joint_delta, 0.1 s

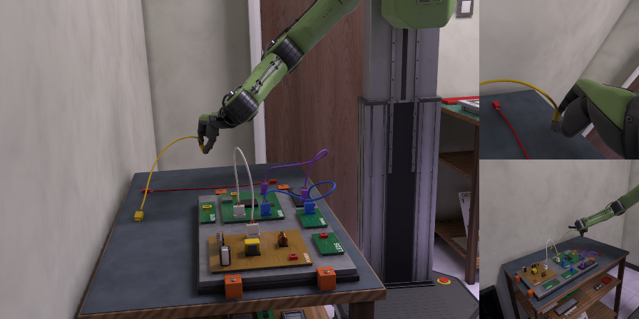R joints 5 49 56 -106 128, 209 -675 907, -30 -28 -91, -81 -42 40, 6, tips 15 32 124, 16 60 125, 6 45 63, -10 44 56. Torso joints 822. Base. Camera 1671 -613 1271, -96 3 -27, 4 100 -5

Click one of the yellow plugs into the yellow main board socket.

R478480616502627494t503524491i505476489m500500500r500500500 B500500500
